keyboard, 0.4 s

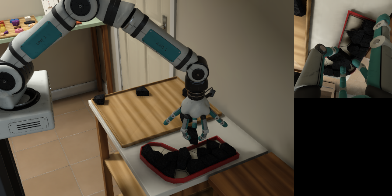R 149 747 977, 1 100 0, -14 0 -99, 53, tips 0 -33 147, 109 -36 133, 21 29 147, -20 28 147, -105 -34 136. Base. Camera 849, -2 52 85, 100 3 0

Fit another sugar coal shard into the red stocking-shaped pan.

> a1 f22 s1 x15
